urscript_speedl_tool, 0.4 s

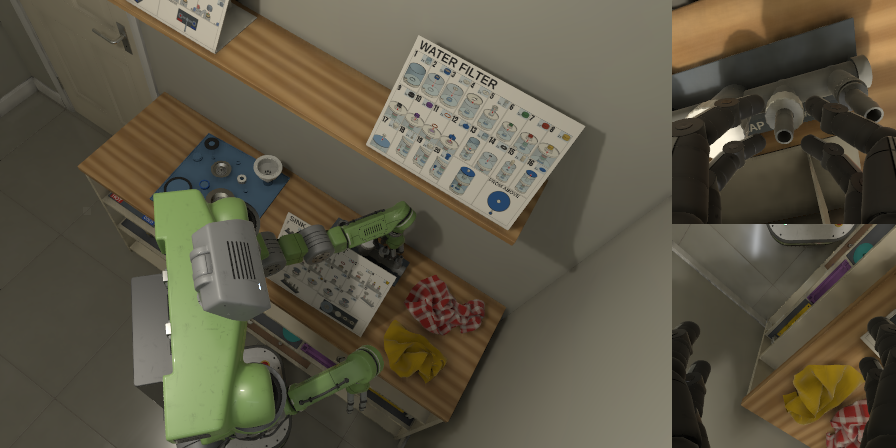R 221 1524 280, 0 100 0, -20 0 98, 126, tips 18 -74 147, 18 74 147, -18 74 147, -18 -74 147. L 377 1659 785, 0 100 0, 63 0 -78, 31, tips 18 23 146, 18 -23 147, -18 -23 146, -18 23 147. Base. Camera 1775, 10 88 46, 99 -12 0

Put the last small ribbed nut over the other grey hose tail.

speedl(in_tool([0.000, 0.000, 0.000, 0.00, 0.00, 0.00]), a=5) # right
rq_move(0) # right
set_thumb([0.000, 0.000, 0.000]) # right
set_index([0.000, 0.000, 0.000]) # right
set_middle([0.000, 0.000, 0.000]) # right
set_ring([0.000, 0.000, 0.000]) # right
speedl(in_tool([-0.005, -0.013, -0.050, 0.00, 0.00, -0.04]), a=5) # left
rq_move(192) # left
set_thumb([0.000, 0.000, 0.000]) # left
set_index([0.000, 0.000, 0.000]) # left
set_middle([0.000, 0.000, 0.000]) # left
set_ring([0.000, 0.000, 0.000]) # left
set_base([0.000, 0.000, 0.000])
